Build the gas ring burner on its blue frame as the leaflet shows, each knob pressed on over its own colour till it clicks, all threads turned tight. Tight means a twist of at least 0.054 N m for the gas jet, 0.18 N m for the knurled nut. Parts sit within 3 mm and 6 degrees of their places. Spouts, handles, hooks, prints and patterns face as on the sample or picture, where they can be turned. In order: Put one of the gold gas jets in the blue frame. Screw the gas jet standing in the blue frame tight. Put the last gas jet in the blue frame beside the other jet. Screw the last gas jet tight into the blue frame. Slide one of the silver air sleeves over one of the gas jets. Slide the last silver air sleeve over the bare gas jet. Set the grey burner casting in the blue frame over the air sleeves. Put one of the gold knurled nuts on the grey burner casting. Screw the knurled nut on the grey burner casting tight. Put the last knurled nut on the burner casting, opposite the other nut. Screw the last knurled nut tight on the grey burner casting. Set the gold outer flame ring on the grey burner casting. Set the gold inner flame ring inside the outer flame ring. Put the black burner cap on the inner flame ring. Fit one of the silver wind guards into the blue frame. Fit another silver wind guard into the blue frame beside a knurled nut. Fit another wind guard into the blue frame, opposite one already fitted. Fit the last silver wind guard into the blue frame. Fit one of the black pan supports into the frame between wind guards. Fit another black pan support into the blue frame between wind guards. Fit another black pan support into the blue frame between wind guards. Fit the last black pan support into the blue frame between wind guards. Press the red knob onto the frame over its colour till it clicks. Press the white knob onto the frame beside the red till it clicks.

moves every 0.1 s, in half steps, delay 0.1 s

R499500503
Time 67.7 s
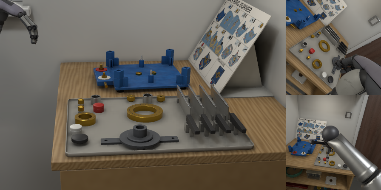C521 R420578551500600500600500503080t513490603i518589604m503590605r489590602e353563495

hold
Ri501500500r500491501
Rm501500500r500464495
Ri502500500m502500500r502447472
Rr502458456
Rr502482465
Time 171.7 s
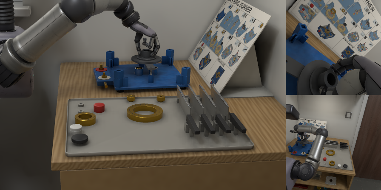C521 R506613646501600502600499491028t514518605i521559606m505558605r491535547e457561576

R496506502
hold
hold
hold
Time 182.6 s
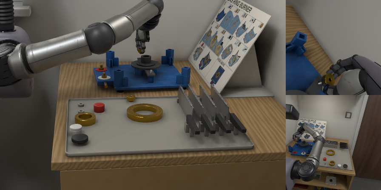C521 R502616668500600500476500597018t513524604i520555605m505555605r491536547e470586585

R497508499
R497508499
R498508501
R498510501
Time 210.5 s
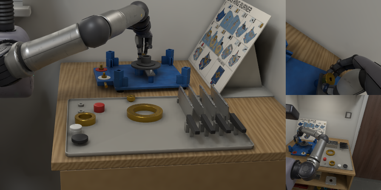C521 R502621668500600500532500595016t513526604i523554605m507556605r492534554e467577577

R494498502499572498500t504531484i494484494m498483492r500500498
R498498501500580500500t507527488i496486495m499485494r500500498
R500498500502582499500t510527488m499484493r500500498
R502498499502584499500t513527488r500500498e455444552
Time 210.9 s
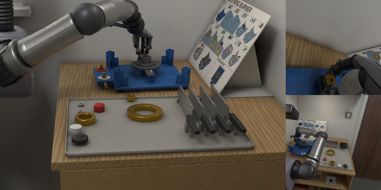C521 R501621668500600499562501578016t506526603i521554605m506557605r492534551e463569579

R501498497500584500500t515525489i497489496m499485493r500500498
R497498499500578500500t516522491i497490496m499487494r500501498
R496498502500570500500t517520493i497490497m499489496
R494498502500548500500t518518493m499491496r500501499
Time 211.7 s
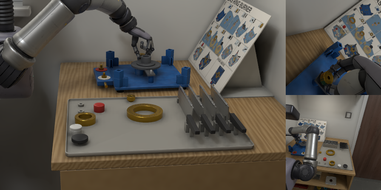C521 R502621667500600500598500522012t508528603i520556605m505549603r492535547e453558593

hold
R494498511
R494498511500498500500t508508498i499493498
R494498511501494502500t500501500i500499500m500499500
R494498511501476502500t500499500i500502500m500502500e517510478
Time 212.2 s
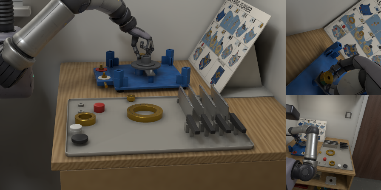C521 R502621667500600499598500521013t509527603i519556605m505550603r492536547e452558593

R493498509501446502500t501498500i500503500m500503500e532522452
R494500507501412502500t502497500i500504500m500504500e547540428
R494500507501384502500t503492501i500506500m501508501r500499502e559564419
R497500503500376500500t504492501i500503500m501508501r500498505e564584425
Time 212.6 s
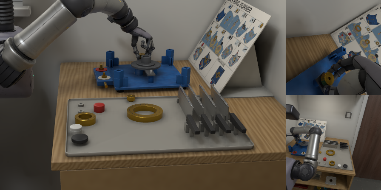C521 R501621668499600499586501552022t508524603i519561606m504555604r492536547e459564584

R500498500502382499500i500500499m502507501r500498505
R502498499504408498500i500498500m501504501r500499505
R502498499502444499500t501499500m500500501r500500504
Rr500500503
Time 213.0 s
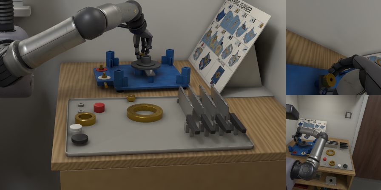C521 R501621668500600499543501590033t512517604i519562605m506563605r492534552e466575577

hold
hold
hold
R498500501500498500500t500504501i501495500m500495500
Rt500510501i501494500m500494500
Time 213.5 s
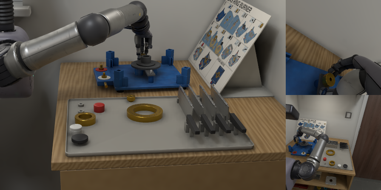C521 R502621668500600500533500594032t512517604i519561606m505562606r492534555e467577577

R498498501500496500500t500505500i500494500m500494500
R500498500500494500500t500506500i500494500
R499498498500494500500t501510496i499493498m500494497r500500499
R497500499500494500500t503523491i498488496m500489495r500500498
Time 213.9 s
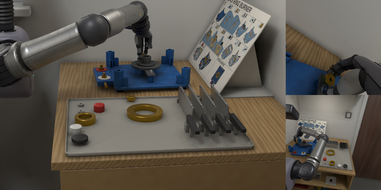C521 R502621668500600500531500595021t512523605i520556606m505557606r492534555e467578577

R497500499500494500500t503528487i497485494m499486493r500500497
R497498499500498500500t503529487i497484494m499485494
R498498501500516500500t504531485i497482493m499484493r500500498
R498498501500538500500t504532484m500483492r500500498e485470500
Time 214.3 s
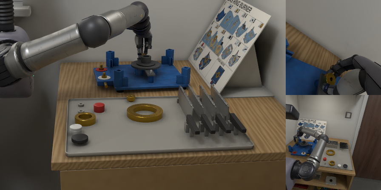C521 R502621668500600500528500596017t512526604i520556605m504556605r492534552e468578576

R498498501499560498500t504530485m500485493r500500498
R498498501499574498500t505528487i498484494r500500498
R500496500499580498500t507526489i498486495m500486494r500500498e459430531
R502496499500584500500t509524490i498488496r500501498
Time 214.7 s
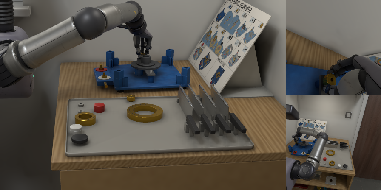C521 R501621668500600500558500582016t506526603i520554605m504557605r492534550e462569579

R501496497500584500500t512523491i498489496m500486494r500501498
R501496497502584499500t514521493i498490497m500486495
R497496499499578498500t514519493m500490496r500501499e460464560
R497496499499568498500
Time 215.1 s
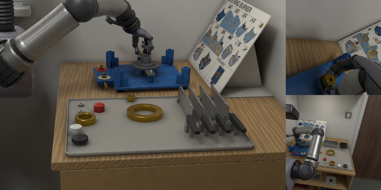C521 R501621668499600500586501552015t505527603i521554605m505555605r492535548e457561586

R499498498499548498500t513518494i497491497
Rt514518493i497490496m500488495
Rt513519493i497488496m500491496
hold
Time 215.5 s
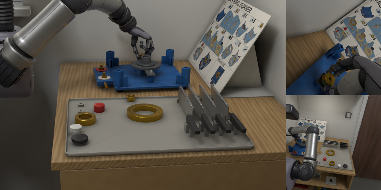C521 R502621668500600500597500523016t508526603i521555605m505554604r492536547e453558593

Rt513524490i496485495m500489496
Rt514525489i496484494
R496498502500500500500t508513496i498492498m500494498
R496498502500496500500t500499500i501500500m499500500
R496498502500478500500t500498500i501501500m499502500
R496498502498448501500t501497500i500503500m500503500
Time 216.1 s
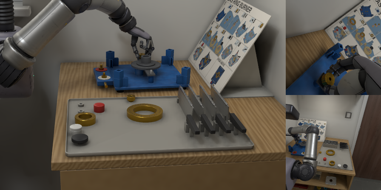C521 R502621668500600500597500523017t507526603i521556605m505555605r492536547e453558593

R498500501498414501500t501497500i500504500m500503500e545538431
R500500500500388500500t502494501i499505500m500505500r500499502
R501500497502380499500t503494501i499503500m500505500r500499504
R503498497502384499500t504496501r500499505e563596443
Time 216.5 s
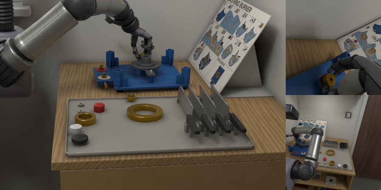C521 R501621668499600499580501560026t508521604i521561606m505560605r492535548e459563584

R504498498502410499500t503498500i499500500m501500500r500499505
R502498499502444499500r500499504
hold
hold
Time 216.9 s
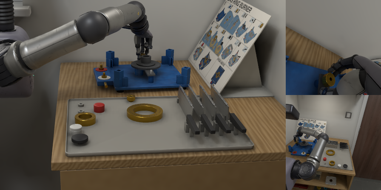C521 R502621668500600500535500594032t512517604i520562606m506562605r492534554e467577576

Rr500500501
hold
Rt501504500i500495500m500496500
R498500501497498499500i500494500m500495500
R497500503t500504500i500494500m500495500
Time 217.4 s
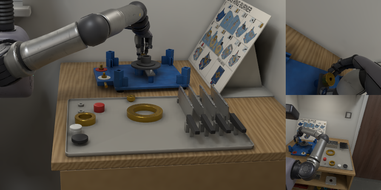C521 R502621667500600501533499594030t512518604i520561606m506561605r492534555e467577576

R497500503497496499500t500503500i500499499m500495500
R498498501500494500500t500503500m500501500
R497498499500494500500t500503500i500501500
R497498499500494500500t500504500
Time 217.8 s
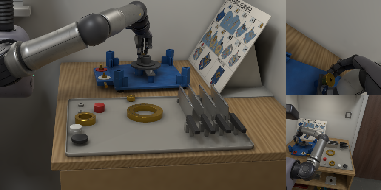C521 R502621668500600500531500595023t513522604i520558605m506558605r492534555e468578577

R498498501500494500500t501507498i499497499m499495498
R498500501500498500500t503526489i498486496m499485494r500500498
R499500503500516500500t506540476i497478491m499477489
R498498501500538500500t507543471i497476490m499476488r500500497
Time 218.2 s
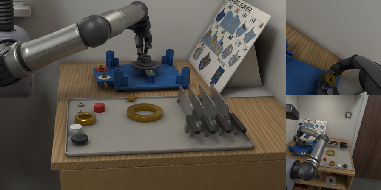C521 R502621668500600500528500596018t513526604i520557605m505557605r492534555e468578577

R499498503499560498500t507543471i497476490e473448509
R499498503500574500500m502477488r500500498
R499498503500580500500t510540474i497479491m500477488r500500498
R500498500500584500500t512536479i498483493m500480490r500500498
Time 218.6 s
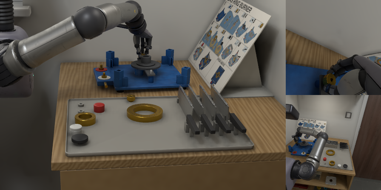C521 R501621668500600499553501585016t507526603i519554604m505556605r492534552e464571578

R502498499499584498500t514531485i499487496m499483493r500500498e454442554
R499498498499584498500t515526489i500490497m496485494r500500498
R497498499499578498500t516522492i498493498m495487495r500501498
R498498501500568500500t517517494i498494498m499490496
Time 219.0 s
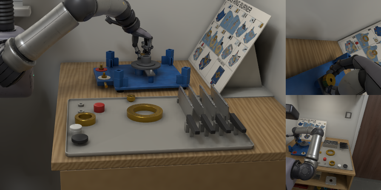C521 R501621668500600499589500546015t503528603i521554605m505556605r492534549e455560589

R498498501500546500500t517515495m500491497r500501499
R495498504500524500500t515516495i497491498r500501499
R496498506t514520492i497488496m499491496
Rt514523490i497486495m499489495
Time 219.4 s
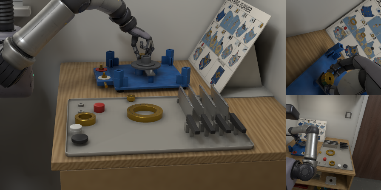C521 R502621667500600500597500523016t507527603i521556605m505554605r492535548e452558593

Rt515524490r499501499
Rt515526488i497484495
Rt507514496i498492498m500497499
R494496511t498500500i501500500m500503501r501499501
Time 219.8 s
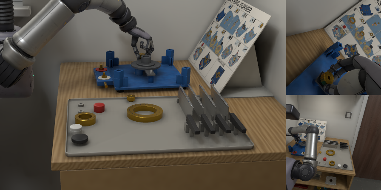C521 R502621667500600499598500521013t509527603i520557605m504550603r491536547e452558594

Rt499498500i501501500m500504501
R495496509t500497500i500502500m500505501
Rt501496500i500503500m500505500
Rt502492500i500507500m501507500r500500502
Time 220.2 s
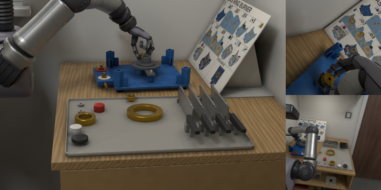C521 R502621668500600499598500521019t507525603i521559605m504555604r492535548e452558594

Rt505491501i500504500m501508501r500499504
Rt504494501r500499505
Ri499499500m501502501r500499505
Rt501500500
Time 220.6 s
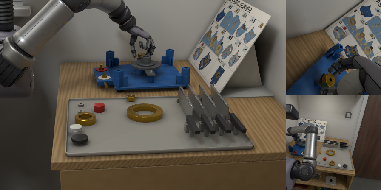C521 R501621668500600500598500522035t511516604i521564605m505564605r492534552e452558594

R498490501t501498500i500502500m500501500
R498476501i500502500r500500501
R498456494500498500500
R497440484500492500500m500501500e497490468
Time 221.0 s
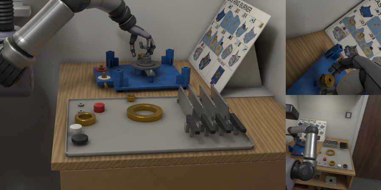C521 R501619668500600500598500522038t512514604i520565605m505565605r492534555e452557593

R497440462500478500500
R494456435500462500500
R491474408500446500500
R489488387500434500500e513526340
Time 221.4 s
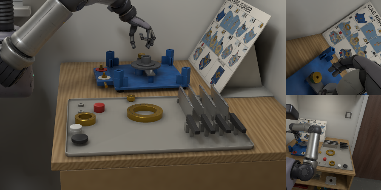C521 R501611663500600499595500532039t512514604i520565605m505565605r492534555e452556585

R488494375500426500500e512550330
R488500370500422500500e508572334
R488506370500420500500e499584348
R487518373500422500500e491592367
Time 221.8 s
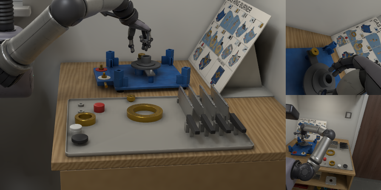C521 R499609640500600500571500571039t512514604i520565605m505565605r492534555e453565552

R488530375498424501500e486594386
R489538377498424501500
R489540377498424501500
R489540377500424500500
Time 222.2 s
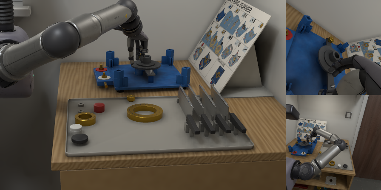C521 R497614619500600500534500594039t512514604i520565605m505565605r492534555e450581534

R489536383500426500500
R490534394500432500500
R491526413499444498500
R493520433499458498500
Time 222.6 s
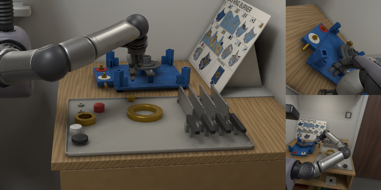C521 R495620599500600500493500600039t512514604i520565605m505565605r492534555e446589526

R495512457500472500500
R497508477498484501500
hold
R500500500
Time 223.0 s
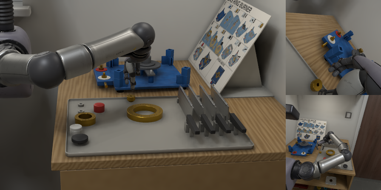C521 R494623592500600501478500597039t512514604i520565605m505565605r492534555e445591525

hold
hold
hold
R499510503m500499500
R500524504
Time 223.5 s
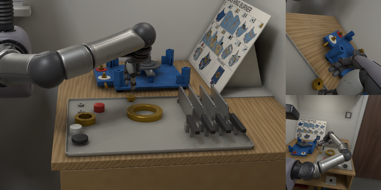C521 R494623592500600500477500597039t512514604i520565605m505565605r492534555e445591525

R499538503
R499544503
R501540502
R501532502
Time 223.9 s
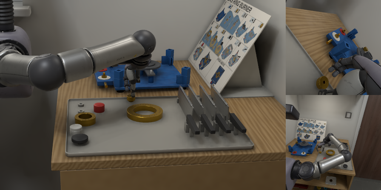C521 R494630592500600500477500597038t512514604i520565605m505564605r492534555e445593525

hold
hold
hold
hold
R498500501t500508500i500491500m500491500
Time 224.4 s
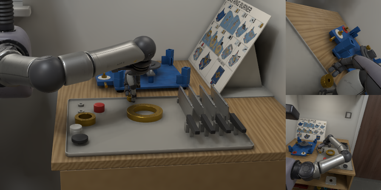C521 R495632592500600500477500597038t512514604i520565605m505564605r492534555e445593525

R498502501t500512500i500488500m500488500
Rt500512500i500487500m500488500
Rt501501500i500499499m500499499
Rt501503499i499499499m500498498
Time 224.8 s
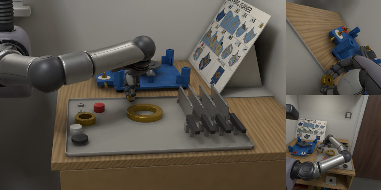C521 R494632592501600500477500597022t512521605i520556606m505556606r492534555e445593525

Rt501506498i499498499m500497498r500500498
R500502500500500500500t501507498i499496499
Rt501510498i499493499m500492498r500500497e502510499
Rt501510497i499492498
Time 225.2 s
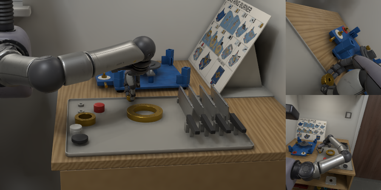C521 R494632592500600500477500597021t513523604i520557605m505557606r492534553e445594525

Rt501512497i499492498m500491497r500500498
Rt502513497i499491498m500490497r500500498
Rt502514496i499490497m500490496r500500498
Rt502515496m500489496r500500498
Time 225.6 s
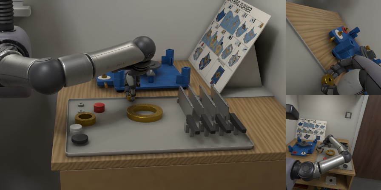C521 R495632592500600501477500597020t512524604i520556606m505557606r492534550e445594525

R498494501
R498480501r499501498
R501462506498498501500
R504440516500494500500
